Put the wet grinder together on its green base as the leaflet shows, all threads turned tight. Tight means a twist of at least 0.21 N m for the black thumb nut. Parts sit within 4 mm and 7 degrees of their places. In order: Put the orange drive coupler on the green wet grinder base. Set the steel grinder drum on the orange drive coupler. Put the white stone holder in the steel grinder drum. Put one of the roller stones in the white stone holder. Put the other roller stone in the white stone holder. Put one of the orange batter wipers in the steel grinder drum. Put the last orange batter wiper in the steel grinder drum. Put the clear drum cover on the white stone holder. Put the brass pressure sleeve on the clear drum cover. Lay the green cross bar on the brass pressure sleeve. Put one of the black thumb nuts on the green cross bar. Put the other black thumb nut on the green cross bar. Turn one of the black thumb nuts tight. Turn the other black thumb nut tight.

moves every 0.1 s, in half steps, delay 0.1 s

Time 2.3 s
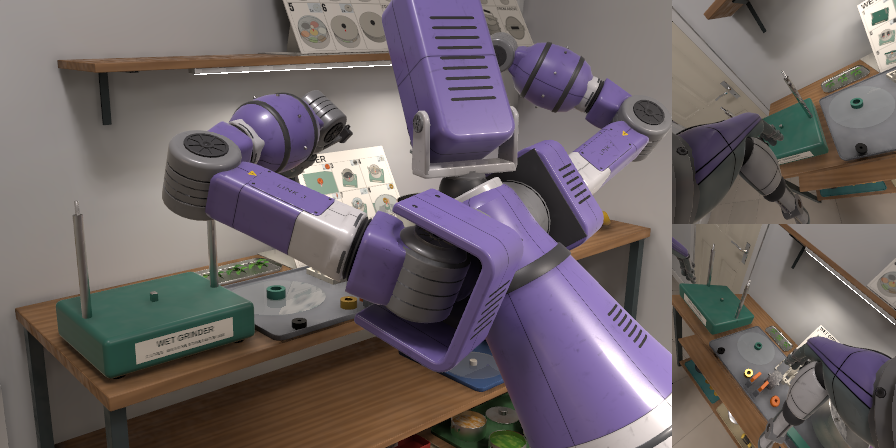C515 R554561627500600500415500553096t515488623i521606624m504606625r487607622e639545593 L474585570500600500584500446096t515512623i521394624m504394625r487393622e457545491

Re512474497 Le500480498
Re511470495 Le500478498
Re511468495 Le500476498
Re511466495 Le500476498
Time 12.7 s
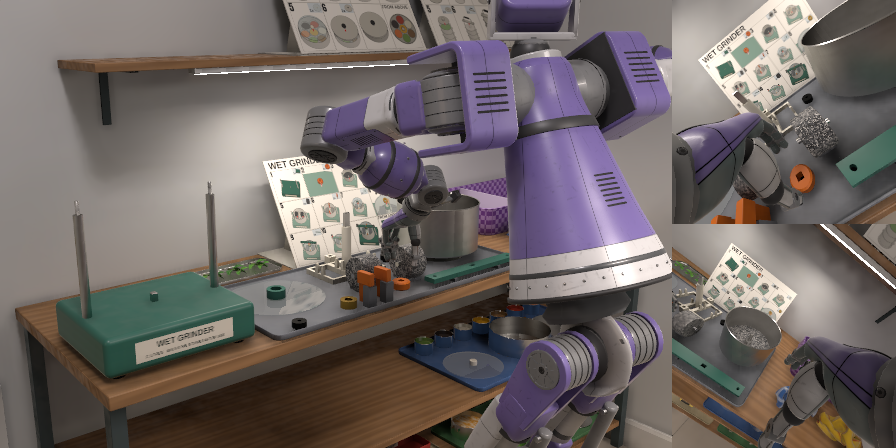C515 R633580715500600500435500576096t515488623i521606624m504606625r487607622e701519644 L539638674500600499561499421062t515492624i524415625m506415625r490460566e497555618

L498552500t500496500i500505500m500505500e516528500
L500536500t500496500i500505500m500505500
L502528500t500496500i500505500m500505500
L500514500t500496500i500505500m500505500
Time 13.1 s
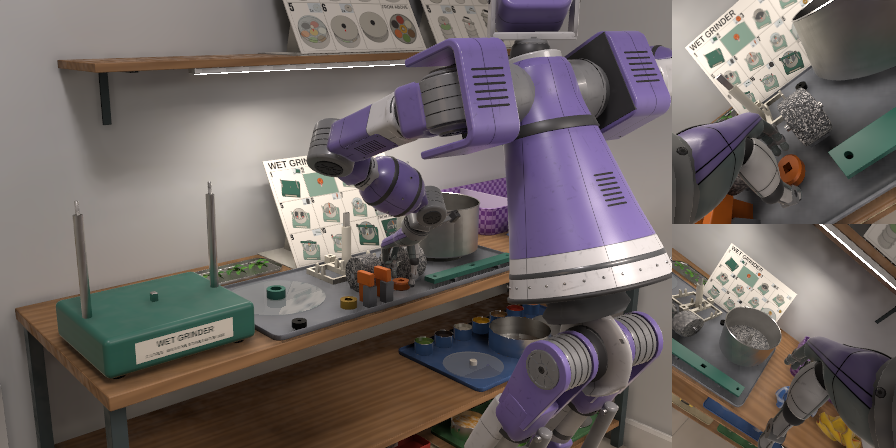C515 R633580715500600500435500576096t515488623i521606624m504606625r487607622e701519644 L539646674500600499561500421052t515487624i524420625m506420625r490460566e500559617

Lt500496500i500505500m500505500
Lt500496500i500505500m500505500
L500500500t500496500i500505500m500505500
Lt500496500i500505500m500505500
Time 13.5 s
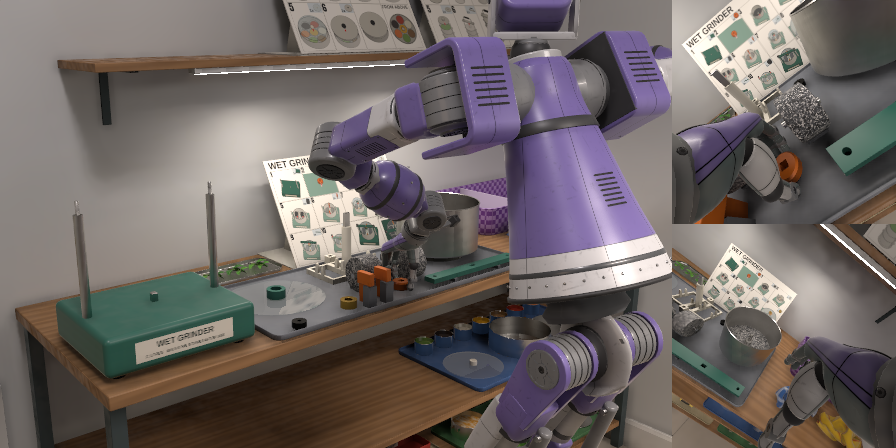C515 R633580715500600500435500576096t515488623i521606624m504606625r487607622e701519644 L539647674500600500561500421041t515483624i524426626m506427625r490460566e500560617

Lt500501500i500502500m500505500
Lt500496499m500501499
Lt500490499i499503499m500503499r500500498
Lt501487498i499504499r500500497
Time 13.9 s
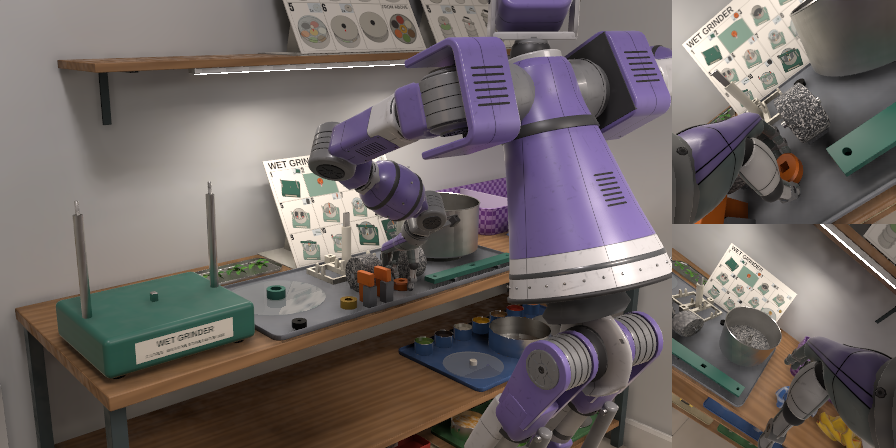C515 R633580715500600500435500576096t515488623i521606624m504606625r487607622e701519644 L539647674500600500561500421039t515483624i524428626m506428625r490460566e500560617

L500496500t500491499m500503499
L500484500t500491499i500506499m500505499r500500497
L500466500r500500497
L496438498e480460500
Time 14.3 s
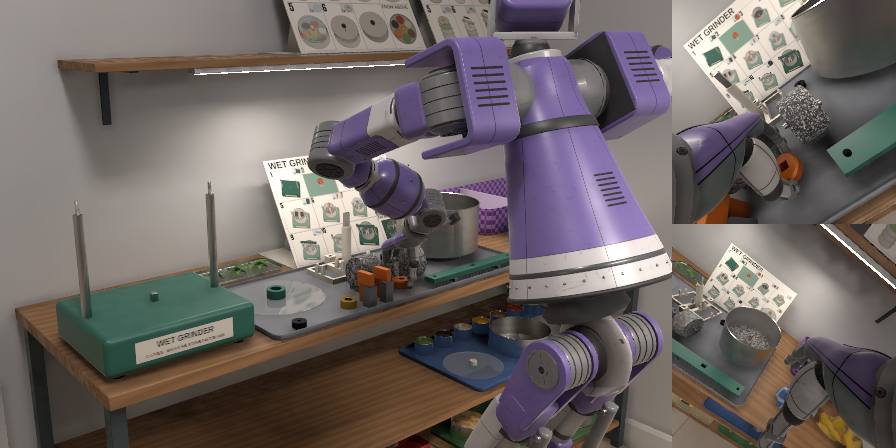C515 R633580715500600500435500576096t515488623i521606624m504606625r487607622e701519644 L539643673500600500561500421038t515482625i524429625m507429626r490460561e499558617

L491412493t501490498r500500497e470442497
L480396484t501489498e458432487
L469400473t501487498i499506499m500506498r500499497e451434473
L453404463500502500500t501487498e443432456
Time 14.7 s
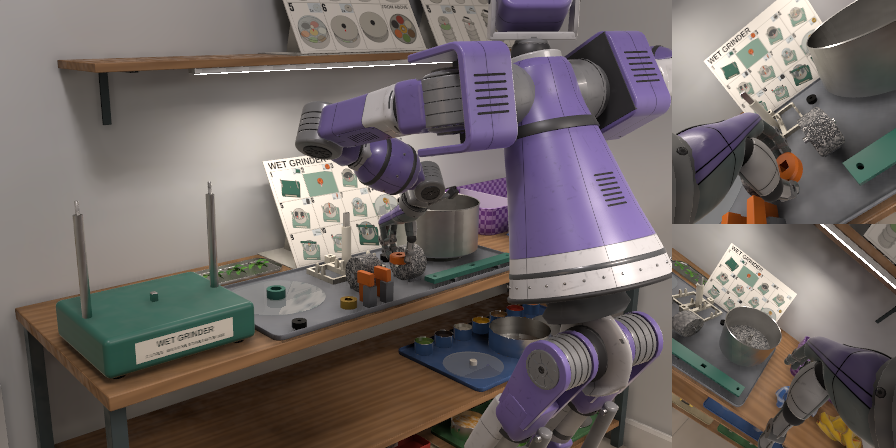C515 R634580715500600500435500576096t515488623i521606624m504606625r487607622e701519644 L534622670500600500561500421037t515482624i524429625m507429625r490459558e491546614

L442420452r500499498e441438438
L429434442r500499498e438444421
L422450435e441454406
L417466429e443466392
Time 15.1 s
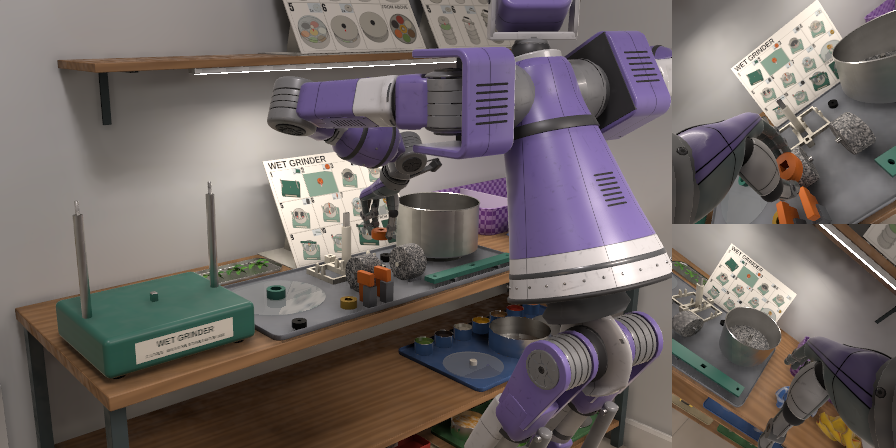C515 R633580715500600500435500576096t515488623i521606624m504606625r487607622e701519644 L522611659500600500560500420037t515481624i524429625m507429625r490458556e479535599

L415472427e452472381
L415484427498502500500e461480372
L413488429e473486366
L409496426e484492359
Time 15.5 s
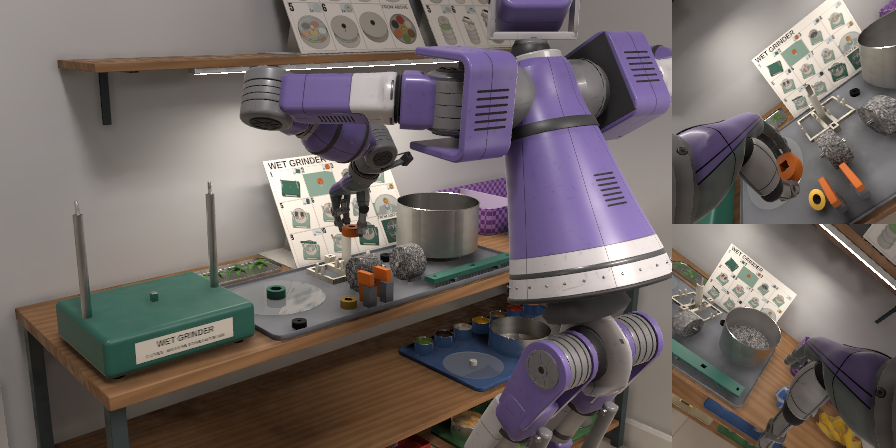C515 R633580715500600500435500576096t515488623i521606624m504606625r487607622e701519644 L504607645500600500559500419037t515481624i524429625m507429625r490458556e470530573

L413498427500500500500
L413502429
L409504428
L407504428
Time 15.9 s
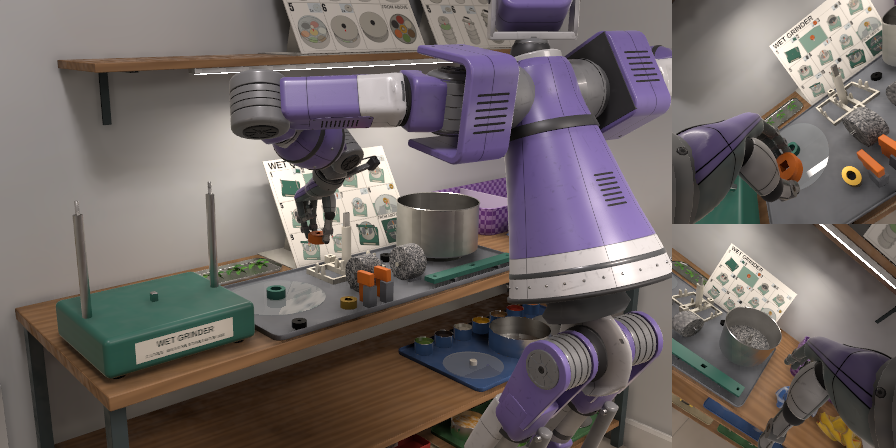C515 R633580715500600500435500576096t515488623i521606624m504606625r487607622e701519644 L484607628500600500559500419037t515481624i524429625m507429625r490458556e472531545

L409506430
L410508432500502500500
L410506434
L406506434
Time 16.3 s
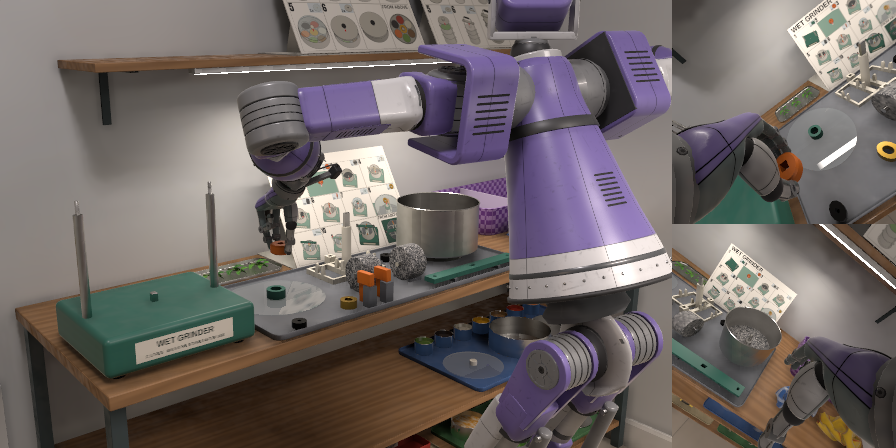C515 R633580715500600500435500576096t515488623i521606624m504606625r487607622e701519644 L467608615501600500558500419037t515481624i524429625m507429625r490458556e480534524

L404506437
L402506439
L399504443
L396504452500502502500e504502498
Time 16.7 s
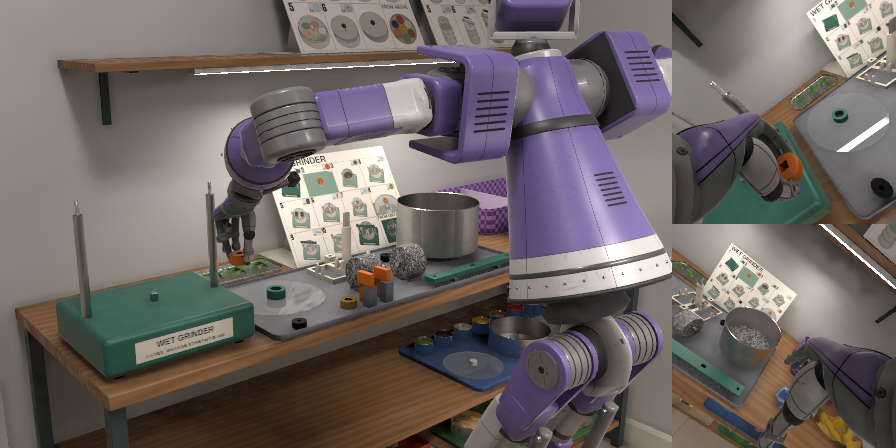C515 R634580715500600500435500576096t515488623i521606624m504606625r487607622e701519644 L448609603501600500558500419037t515481624i524429625m507429625r490458556e485534517

L393502460e493502511
L390500472e479500531
L392498486
L396498504
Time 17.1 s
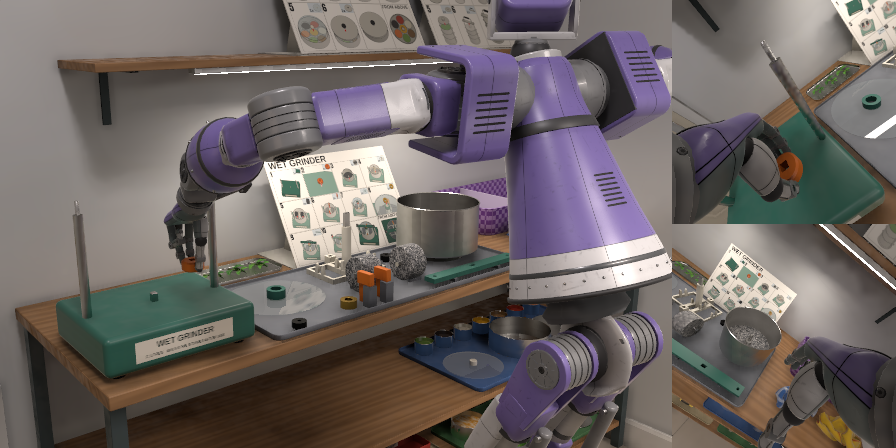C515 R633580715500600500435500576096t515488623i521606624m504606625r487607622e701519644 L423610597500600501558500418037t515481624i524429625m507429625r490458556e481534522

L407496517
L434498520
L459500515
L483500508
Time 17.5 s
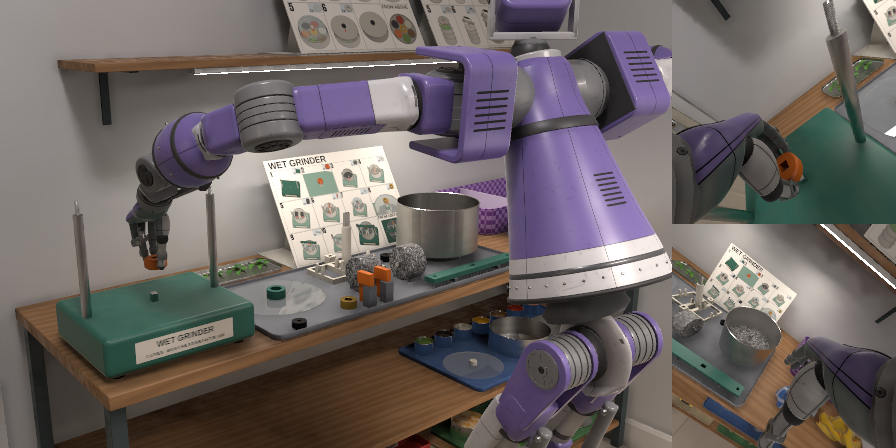C515 R633580715500600500435500576096t515488623i521606624m504606625r487607622e701519644 L411609600500600500558500418037t515481624i524429625m507429625r490458556e475533534

hold
hold
L500502500
L500512500498502500500
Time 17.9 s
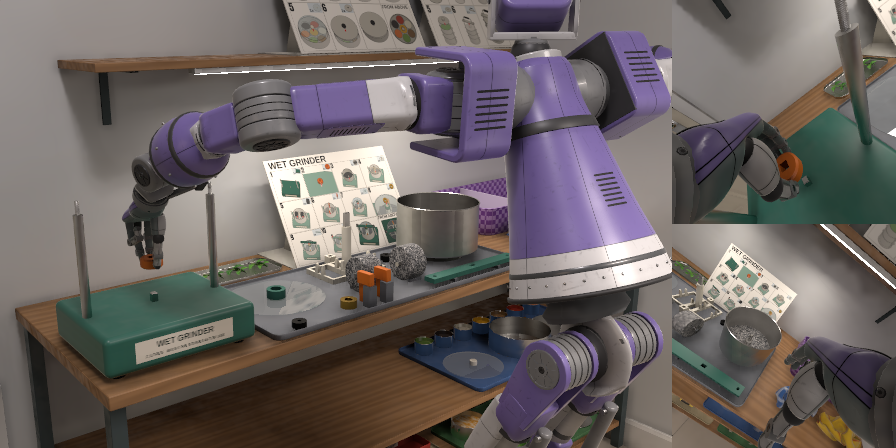C515 R633580715500600500435500576096t515488623i521606624m504606625r487607622e701519644 L410609600500600500558500418037t515481624i524429625m507429625r490458556e475533535

L500526500
L502546500498502502500
L502558500498502502500t502487498i499507499m499506498r500499500
L500550500498502502500
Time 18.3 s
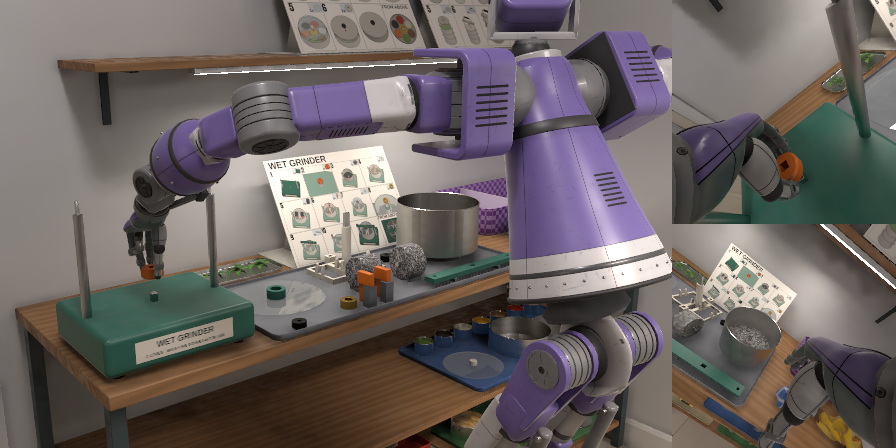C515 R633580715500600500435500576096t515488623i521606624m504606625r487607622e701519644 L410617600499600499556500417037t515481624i524429626m507429625r490458556e474535538

L500536500
L500524500
L500518500
L500510500
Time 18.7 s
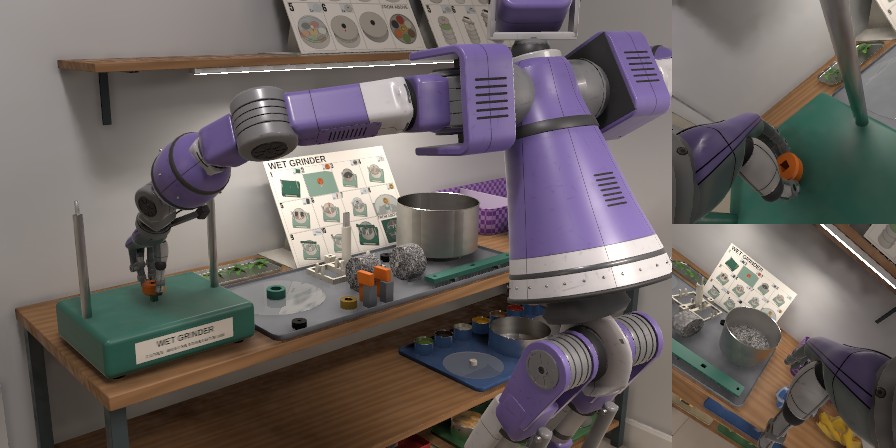C515 R633580715500600500435500576096t515488623i521606624m504606625r487607622e701519644 L410623600499600499556500417037t516482624i524429626m506429625r490457556e473537541

hold
hold
L500506500
L500514500
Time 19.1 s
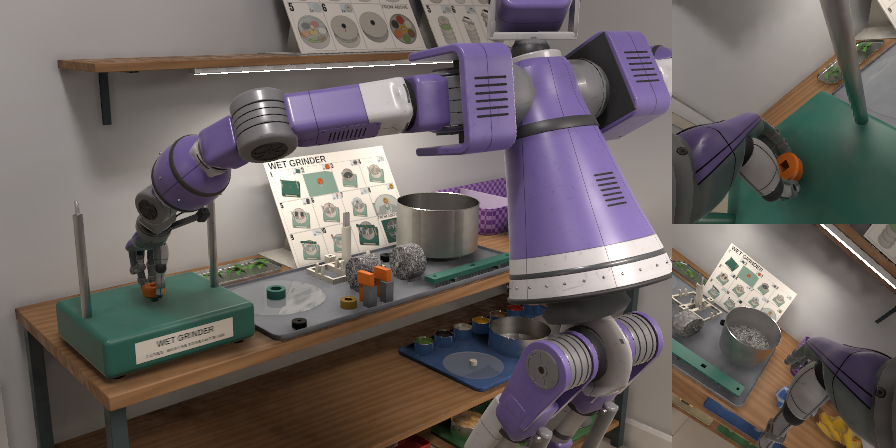C515 R633580715500600500435500576096t515488623i521606624m504606625r487607622e701519644 L410624600498600499556500417037t516481624i524429626m506429625r490457556e473537542

L500520500
L500518500t500487498
L500510498
hold
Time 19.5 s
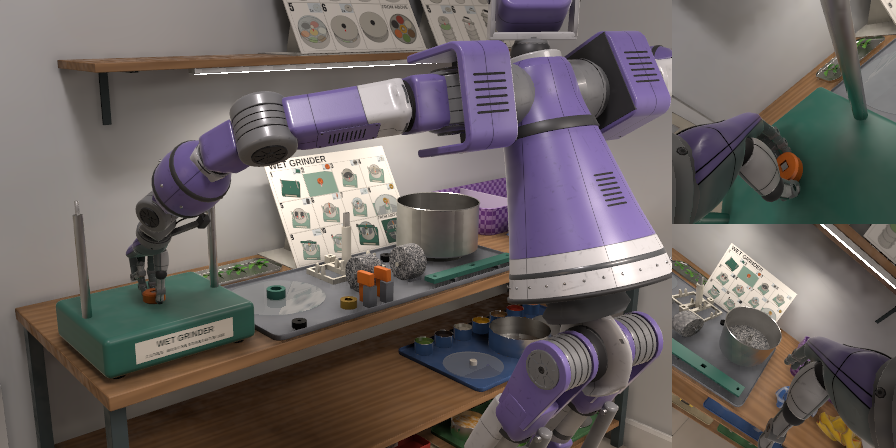C515 R634580715500600500435500576096t515488623i521606624m504606625r487607622e701519644 L410627600498600499556500417037t516481624i524429626m506429625r490457556e473539543

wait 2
Rr500499500
Ri501500500m501500500r500480501
Ri502500500m502500500r501448487 Lt499487498
Rr502436457
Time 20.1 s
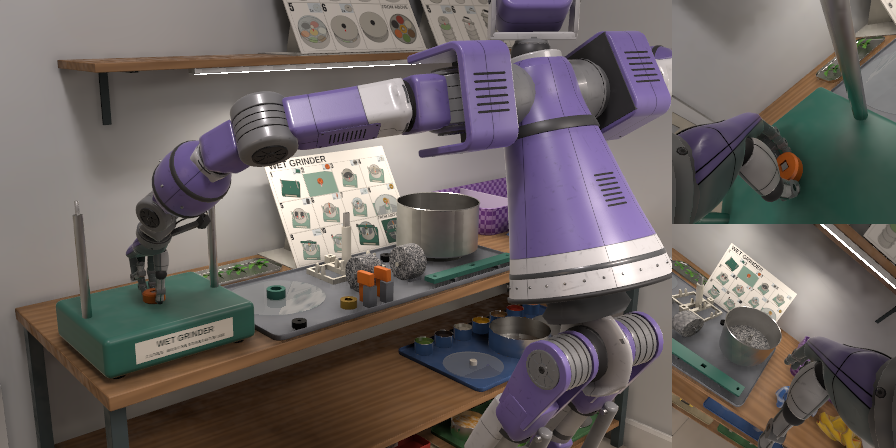C515 R634580715500600500435500576096t515488623i522605624m505606625r488584622e701519644 L410627600498600499556500417037t516481624i524429626m506429625r490457556e473539543

Ri502500500r502456447
Rr502484459
Rr501498485
Rr500500494
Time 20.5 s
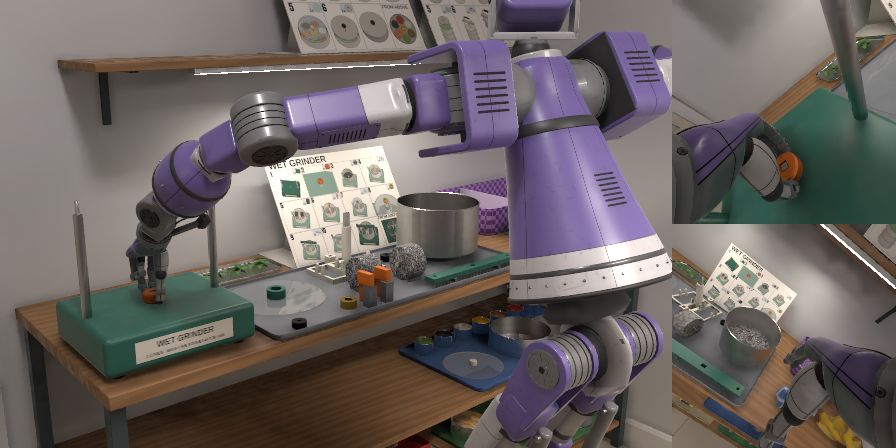C515 R634580715500600500435500576096t515488623i524605624m506606625r490540569e701519644 L410627600498600499556500417037t515481624i524429626m506429625r490457556e473539543

Rt500502501i500494501m500497500 Lt499490499i499505499m501504499
Rt500508501i500489501m500492500r500501497 Lt500497500i500502500m500501500
R500498500t500511501i500486501m500488500 Lt500501500i500499500m500499500
R500496500t500512501i500488500m500488500 L500502500t500501500i500498500
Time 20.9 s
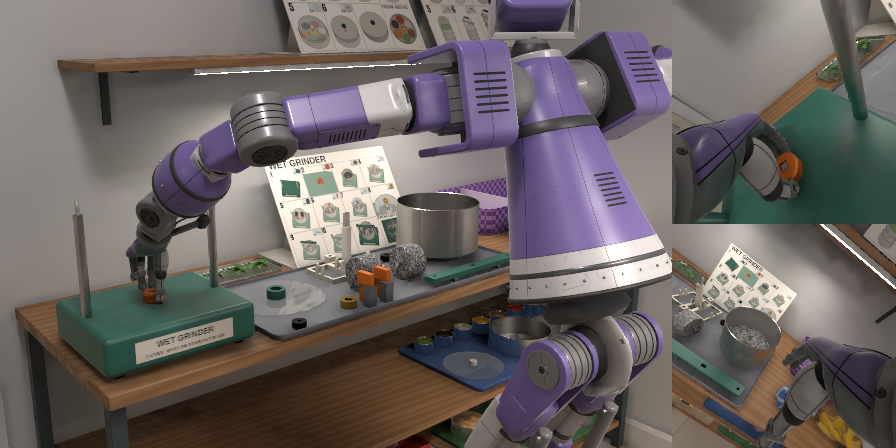C515 R634580715500600500435500576092t515493624i524597626m506601625r490540566e701519644 L410627600498600499556500417038t515482625i524429626m506429625r490457556e473539543

Rt500512500i500489500m500488500 L500498500t500502500i500498500m500498500
R498498500t500512500i500489500m500488500 L500486500t500502500i500498500m500497500
Rt500512500i500489500m501488500 L502470500t500505500i500493500m500493500r500501502
Rt500512500i500489500m501488500 L510446499t500506500i500491500m500492500r500501505
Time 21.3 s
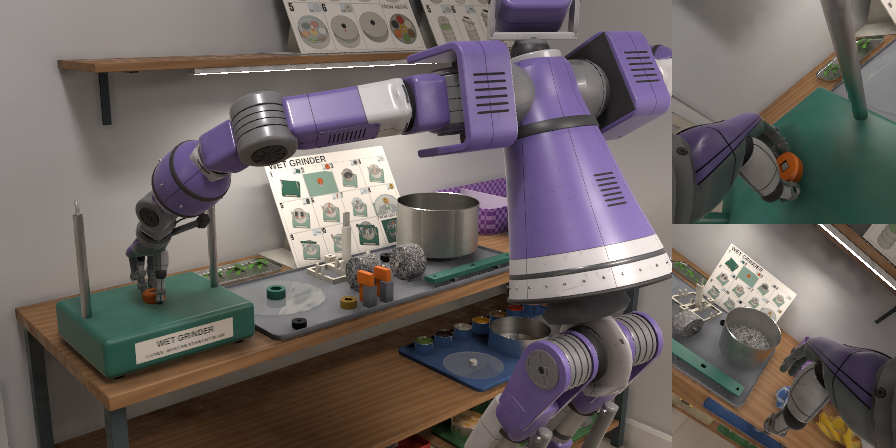C515 R633579715500600500435500576058t515509624i524581626m506584625r490540566e701519644 L410624600498600499556500417045t515485625i524425626m506425625r490457556e473538542

Rt500511500i500495500m500488500 L524428497500496500500t500503500r500503507
Rt500510500i500494500m500495500 L550424496500492498500r500502507
Rt500502500m500495500 L576432495500490498500i500499500r500501505
Rt500503500 L596444495500488500500m500499500r500500503
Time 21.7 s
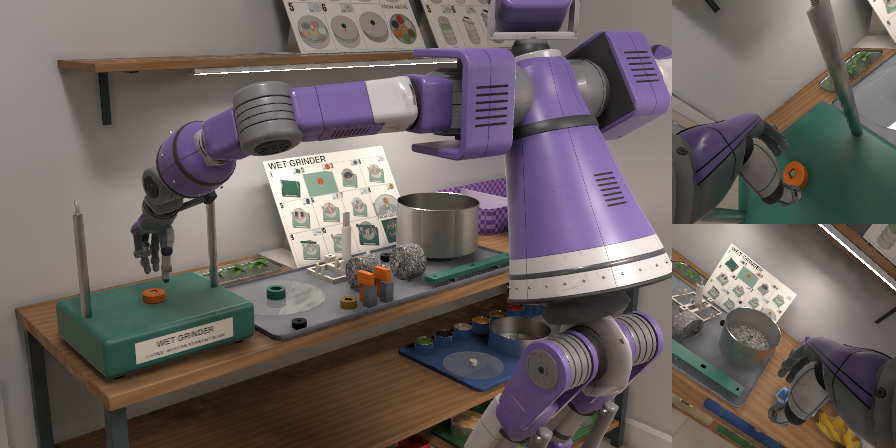C515 R633579715500600500435500576039t515520625i524574626m506574625r490540566e701519644 L417612600499600499559500419055t515488625i524418626m506419625r490460563e478533528

Ri500498499 L606456494500486500500
Rt500509498i499495499m500495499r500500498 L612466493500486500500r500500501e545510436
Rt500501500i500499500m500499500r500499500 L610476493500488498500e540512445
Ri500501500r500500501 L608486494500488498500e533512458
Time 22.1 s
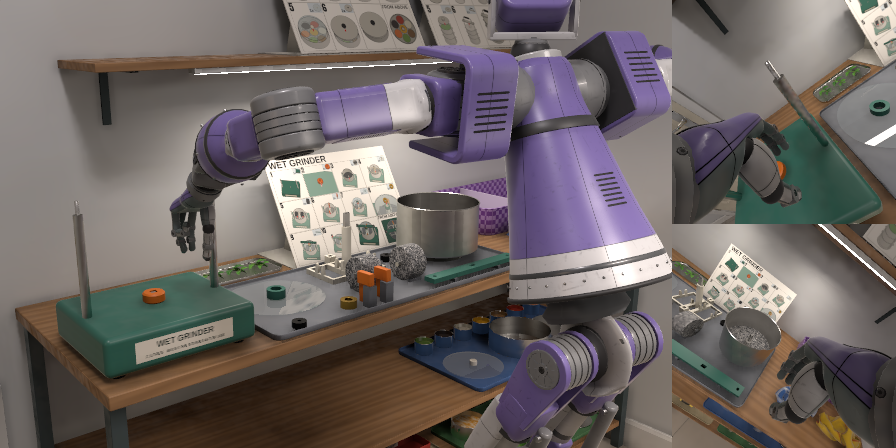C515 R633579715500600500435500576030t515525624i523569625m507570625r490540565e701519644 L439603599498600499566501425055t515488625i524418626m506418625r490460566e487535514

Rt500497501r500500501 L600490495500488498500e528510467
Ri500502500m500501500 L574494495500490498500
L548498498
L522502499
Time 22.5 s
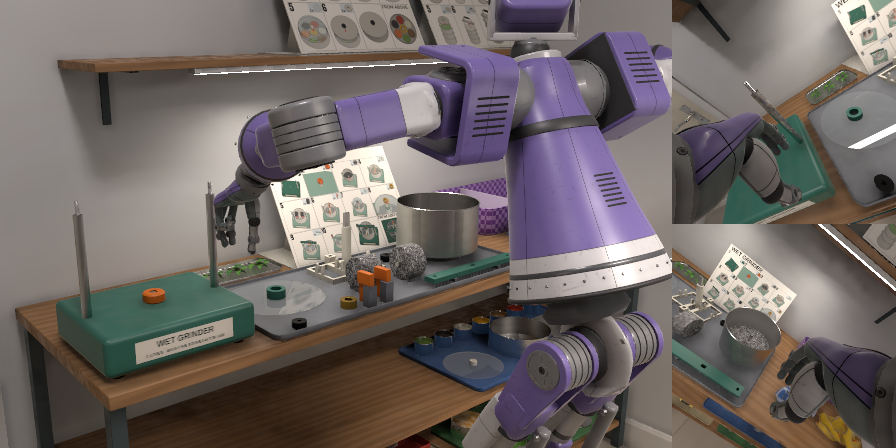C515 R633579715500600500435500576034t515522625i524571625m507571625r490540566e701519644 L457601598498600499572501431055t515488625i524418626m506418625r490460566e492536509

hold
hold
hold
B501499499
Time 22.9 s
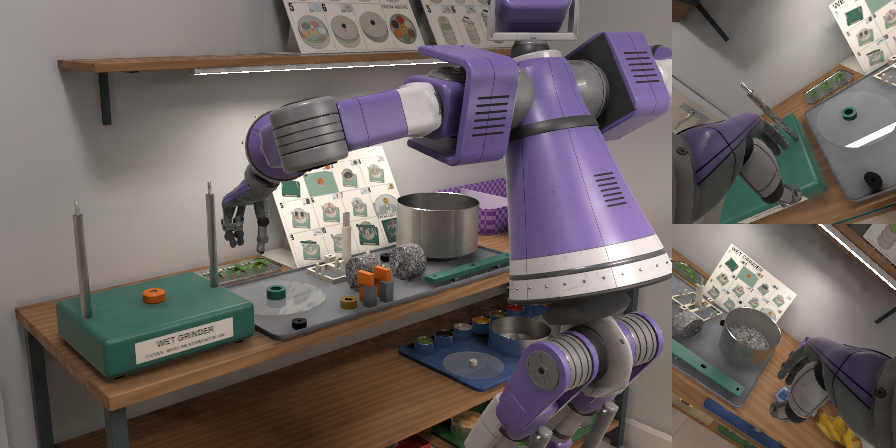C515 R633579715500600500435500576034t515522625i523571625m507571625r490540566e701519644 L458601598499600499572500430055t515488625i524418626m506418625r490460566e492536509

B503494496
B507487491
B511480486
B515473481
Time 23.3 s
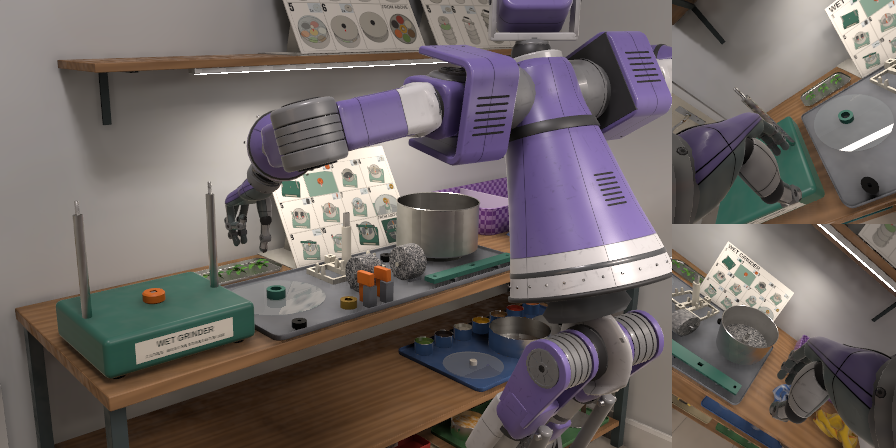C515 R639579718500600500437500577034t515522625i523571625m507571625r490540566e705519646 L461601605499600499570500429055t515488625i524418626m506418625r490460566e493536515

B517468477
B518466476
B519464475
B519464474
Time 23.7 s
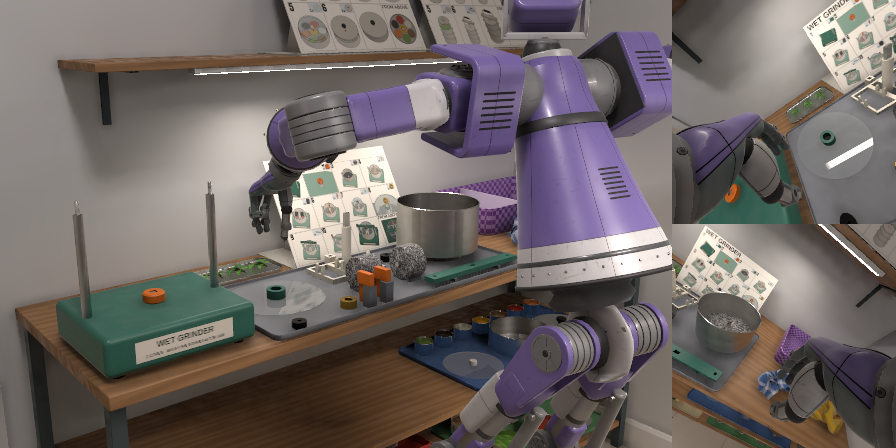C515 R656579728500600500442500582034t515522625i523571625m507571625r490540566e717519652 L471601627499600499565500424055t515488625i524418626m506418625r490460566e496536536

B519464474
B518467477
B516471480
B512477483
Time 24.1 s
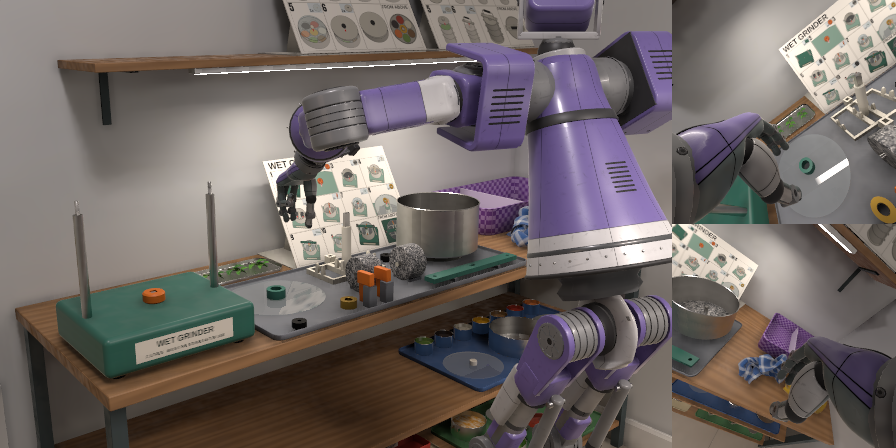C515 R674579738500600500448500585034t515522625i523571625m507571625r490540566e730519657 L483601649499600499560500420055t515488625i524418626m506418625r490460566e502536556

B509484488
B505491493
hold
hold
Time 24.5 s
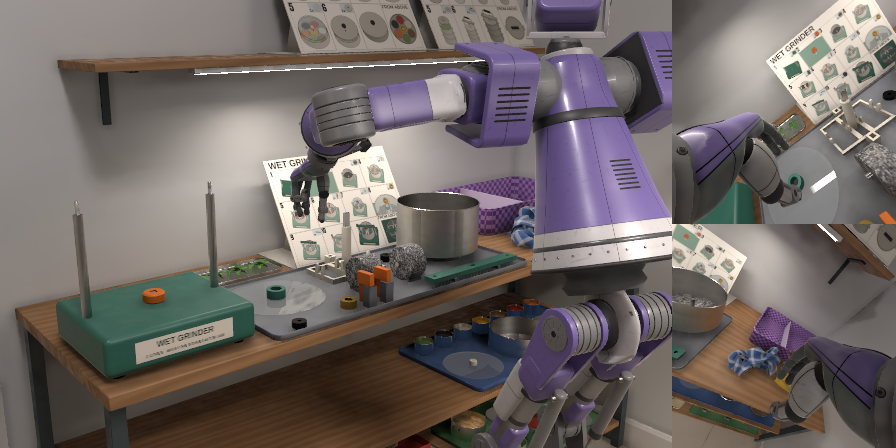C515 R680579740500600500450500587034t515522625i523571625m507571625r490540566e734519658 L487601657499600499558500419055t515488625i524418626m506418625r490460566e504536563

hold
hold
hold
R486506500 L508500515t500498500i500502500m500502500
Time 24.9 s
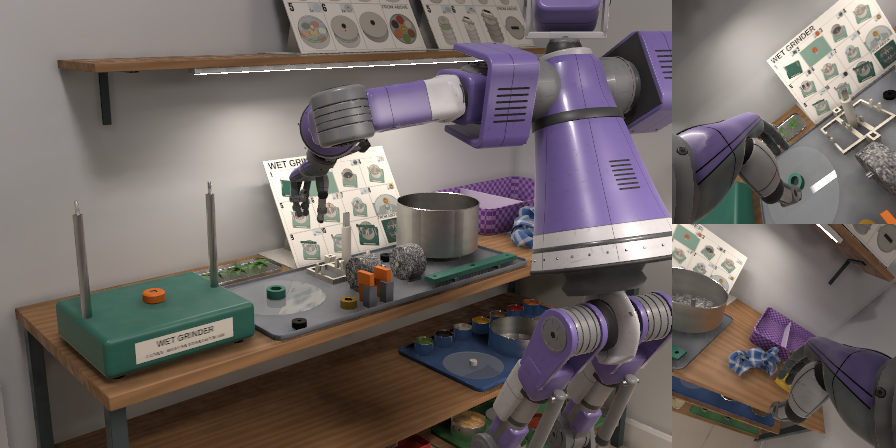C515 R680579740500600500450500586034t515522625i523571625m507571625r490540566e734519658 L487601656499600499558500419055t515488625i524418626m506418625r490460566e504536563

R465510496500496500500 L518502530500498500500t500492500i500507500m500508500
R435518495500490500500 L533502557500494500500t500498500i500504500m500504500
R409526496500484500500 L548502581500490500500t500494499i499502499r500500499
R393532494500480500500 L558502598500486500500t500499500i500503500m500502500r500500501
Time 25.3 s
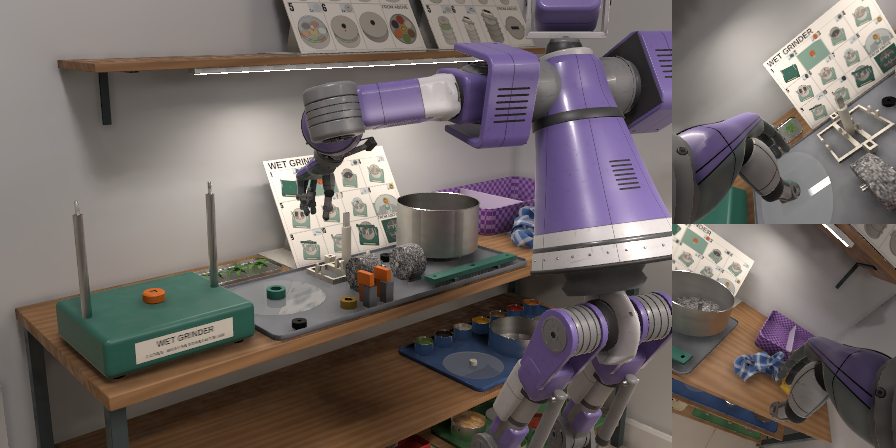C515 R665583739500600500443500582034t515522625i523571625m507571625r490540566e732523665 L494601669499600499562500422045t515483624i524422625m506423625r490460565e497534575

R388532493500476500500 L560504600500484500500t500496500i500506500m500505500
R388532491500474500500 L560504598500484500500t500497500i500505500r500500501
R386530491500474500500 L560502598502482500500t500499500i500501500m500501500e488480654
R384532493500472500500 L560502602502482500500t500495499i500503499m500502499r500500499
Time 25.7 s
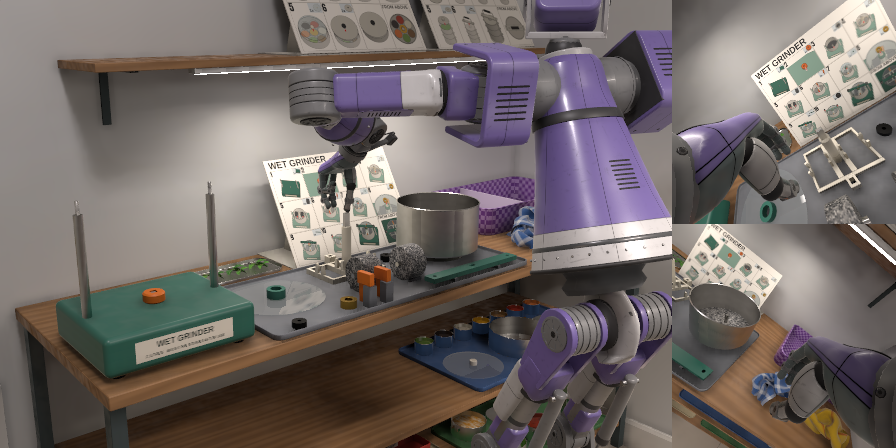C515 R642590737500600500429500571034t515522625i523571625m507571625r490540566e726534681 L506602689499600499571500430038t515480624i524427626m506427625r490460567e490530605

R386532493500472502500 L558502602502482500500t500499500i500501500m500501500
R388532493500472502500e436554570 L560504600500482500500t500498500i500502500
R388530491500472500500e429552567 L560502598500482500500t500494499i500503499m500503499r500500498
R388530491502472500500e419548564 L562502600500482500500t500499500i500501500m500501500r500500501
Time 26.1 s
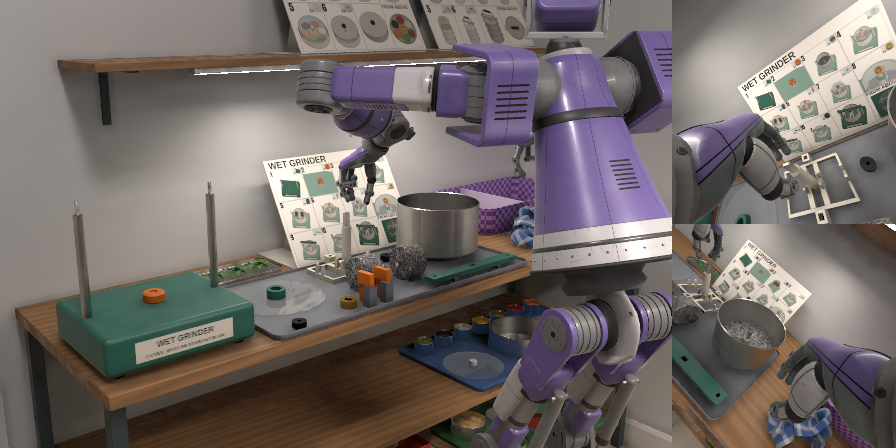C515 R619596735500600500416500555034t515522625i523571625m507571625r490540566e712547696 L518602710499600499580500440030t515476624i524430625m506430625r490460565e496529634

R390532491500474500500 L560504598502482500500i500499500r500500501
R394530492500474502500 L560502600502482500500m500499501e569508611
R405526493500476502500 L558502598502482500500e576510602
R427520494502482502500 L562500602502482500500e586512597
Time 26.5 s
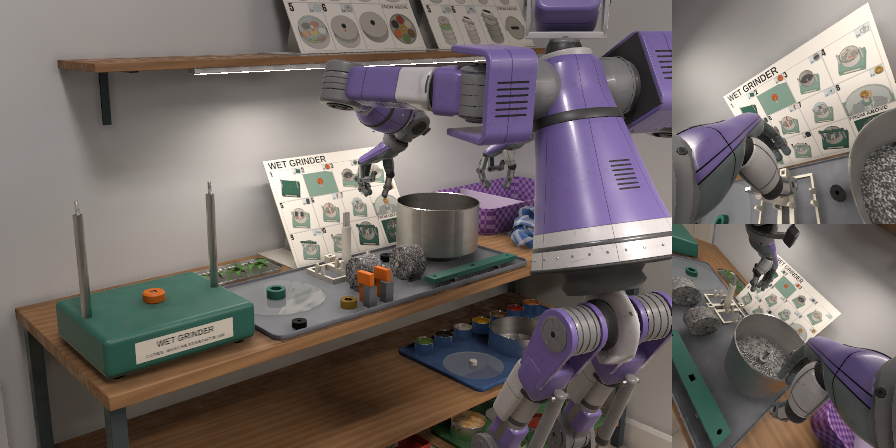C515 R598602734500600500408500539034t515522625i523571625m507571625r490540566e695555706 L531603731500600499587500451033t515477624i524429625m506429625r490460566e509531657

R455512497502490500500 L559504596500482500500e592518586
R480506498 L557502592502484502500e597520577
R492502499500498502500 L552502585502484502500e598520565
R500502500 L538502564502488502500
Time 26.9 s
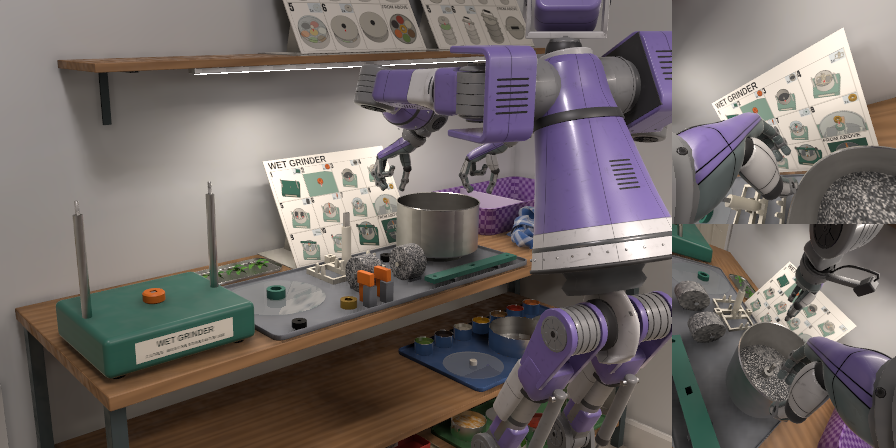C515 R594604733500600500407500536034t515522625i523571625m507571625r490540566e690557708 L542604749500600499592500462033t515477624i524429625m506429625r490460566e529535673

L521500540
L508500519502498500500
hold
hold
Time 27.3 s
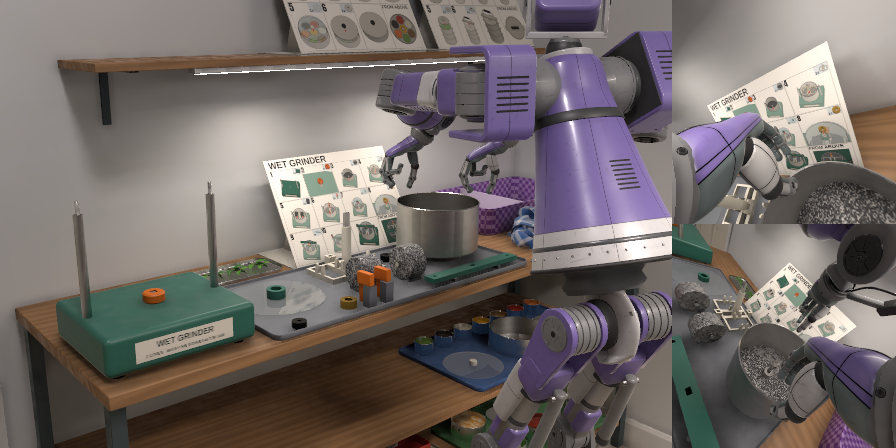C515 R594603733500600500407500536034t515522625i523571625m507571625r490540566e690557708 L544604752500600500593500463033t515477624i524429625m506429625r490460566e536536677

hold
hold
L498500500
L496500500
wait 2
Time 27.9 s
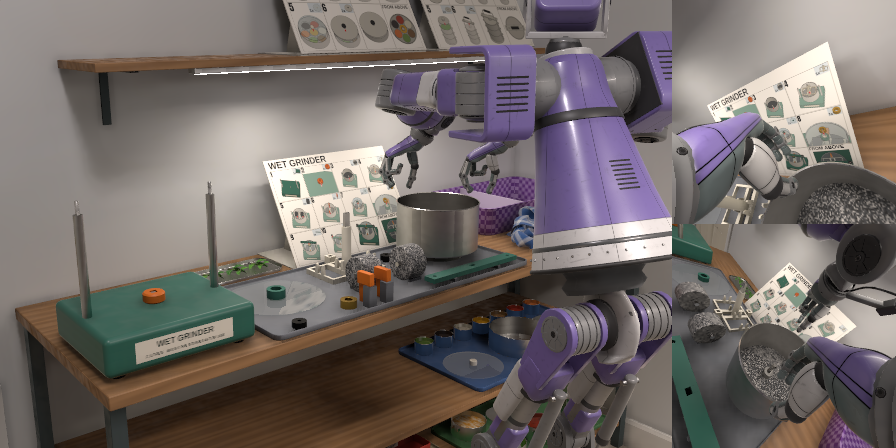C515 R594603733500600500407500536034t515522625i523571625m507571625r490540566e690557708 L543604752500600500593500463033t515477624i524429625m506429625r490460566e536536677

hold
R500516498t500506500i500496500m500495500 L500516500t500496500i500504500m500505500
R500534498 L500534498
R500556496i500496500m500495500 L500556498t500496500i500504500m500505500
R500562498t500505500i500496500m500495500 L498562500t500497500i500505500m500505500
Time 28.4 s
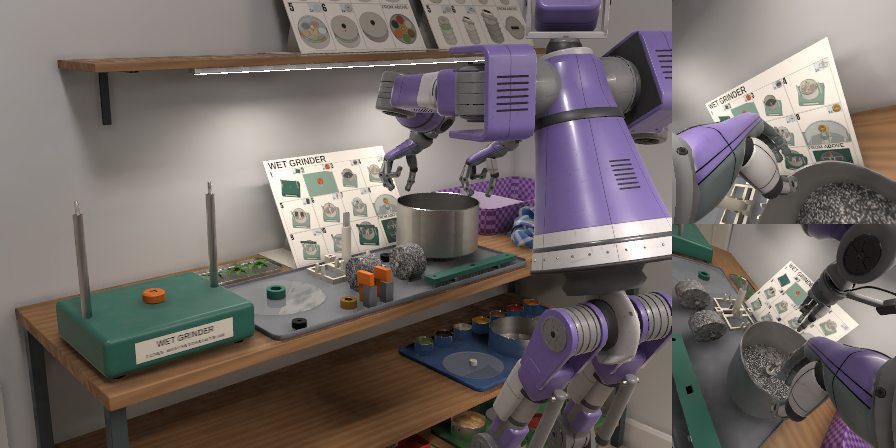C515 R594610733500600500407500536025t515528625i523568625m507566625r490540566e690560707 L543610752500600500593500463025t515474624i524432625m506434625r490460566e537540677

R500554498t500505500i500496500m500495500 L498554500t500497500m500505500
R500538500i500496500m500495500 L500536500t500497500i500505500m500505500
R500518498500500500500t500505500i500496500m500495500 L500518500t500497500i500505500m500505500
Rt500505500i500496500m500495500 Lt500496500i500505500m500505500
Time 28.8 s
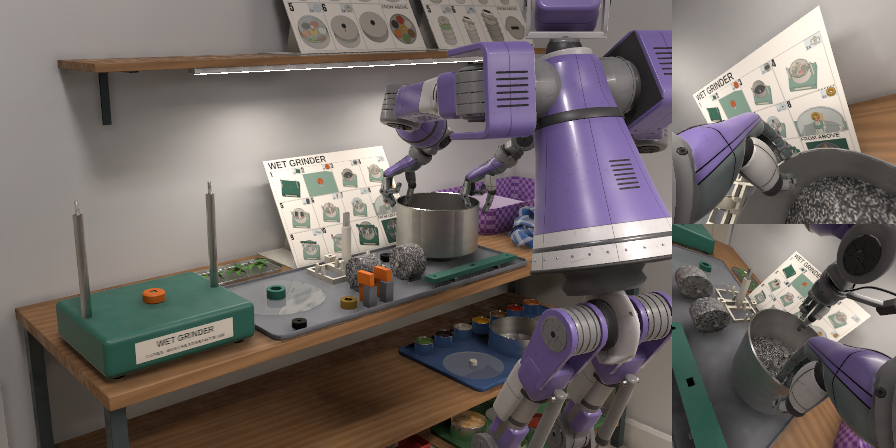C515 R594618733500600500407500536016t515532625i523564625m507561625r490540566e689564706 L543618752500600500593500463018t515471624i524437625m506439626r490460566e539545677

R500500500t500505500i500496500m500495500 Li500505500m500505500
Rt500505500i500496500m500495500 Lt499496500i500505500m500506500
Rt500505500i500496500m500495500 Lt499496500i500505500m500506500
Rt500505500i500495500m500500499 Lt500496500i500505500m500505500
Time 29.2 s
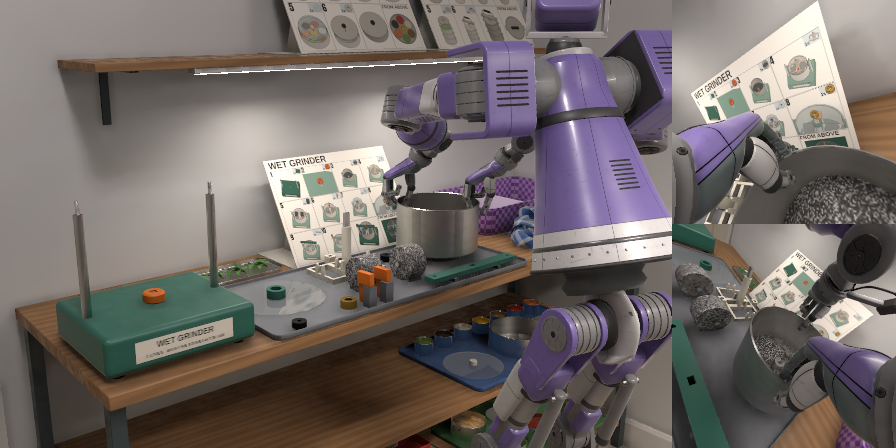C515 R594618733500600500407500536004t515539625i524558625m507556626r490540566e689564706 L543618752500600500593500463006t515466624i524444625m506446626r490460566e539545677

Rt500505500i500495500 Lt500496500i500505500m500501499
Rt500501499i500495500 L502500500t500496500i500505500
Rt500508497i499497499m499495499 Lt500496500i500501500
Rt502520492i498492496m499489496r500500497 Lt500496500
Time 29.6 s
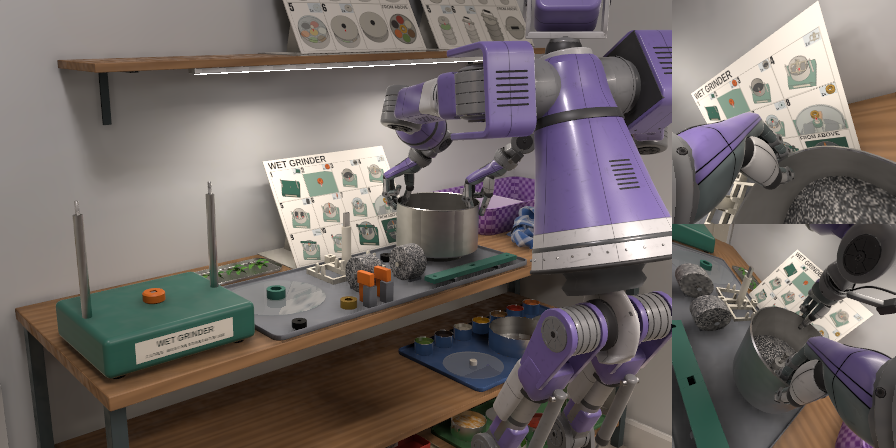C515 R594618733500600500407500536002t515539625i524556626m507557625r490540566e689564706 L543618752500600500593500463001t515462624i525447626m506446625r490460566e539545677

R500498500t503531485i497486493m499484493 L502498500t500496499i498506498m500503499
R502486500t504533484i497485493m499484492r500500497 L502486500t502484494i497512496m500508496r500500497
R502470500r500500497 L502470500t503474487i495518492m499514492e494476503
R504438498 L506442495t504470484i495519491m499515491r500500497e486460502
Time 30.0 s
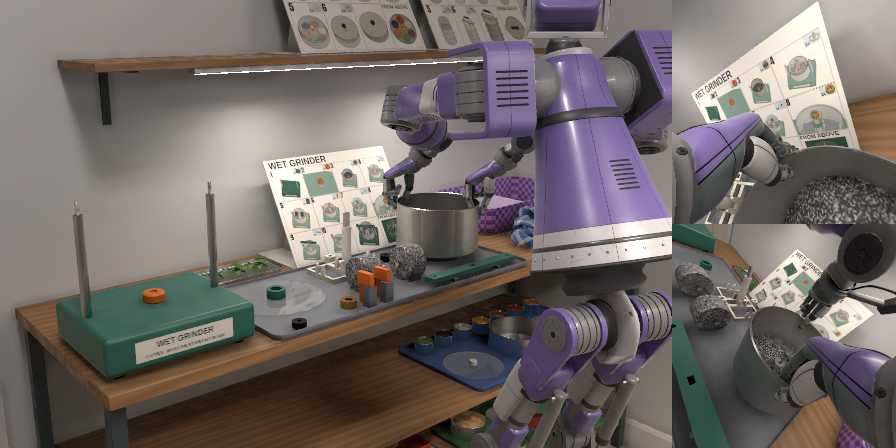C515 R595618733500600500407500536000t516542624i524555625m510555625r490540563e689563706 L543617752500600500593500463000t515460624i524448626m507447625r490460565e538544677

R507410493r500500497 L509414493i494519492m498515492r500500497e480448498
R511386489m495484491r500500497 L515394488t504471485r500500497e480440498
R516382484 L518384486i495520491e481438496
R522380483r500501497 L526382481i494519491r500500497e488438497
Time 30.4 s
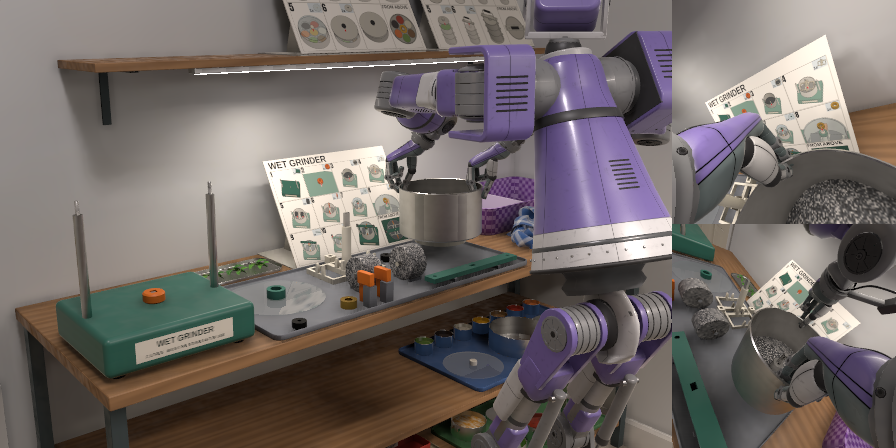C515 R597598731500600500407500536000t516541625i524555625m510555625r490540559e693555708 L546598751499600501593501464000t515460624i525449626m507448625r490460561e534533676

R528390477 L531390476e491440495
R533388474 L537394474t503470485i493518492r500499497e498442496
R537394472t504532483r500501499 L541398471e504444498
R541394469 L545398469e506446495
